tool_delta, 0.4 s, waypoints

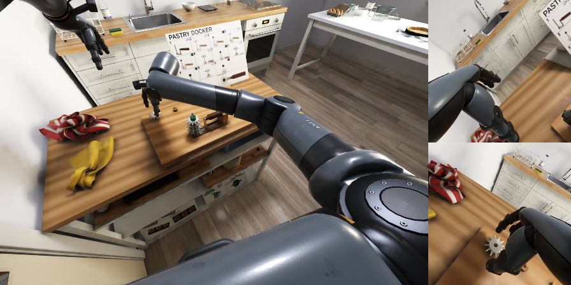R -252 422 508, -15 98 -15, -60 2 80, 37, tips 16 10 123, 27 83 125, 6 44 75, -13 40 67. L -386 243 557, 0 100 0, 31 0 -95, 96, tips 17 13 122, 29 -106 123, 6 -107 125, -18 -107 121. Camera 523, 0 79 61, 100 0 0

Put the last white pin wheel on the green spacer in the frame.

R482525547499500500500t501502500i500499500m500500500r500500500 L501501499500500500500
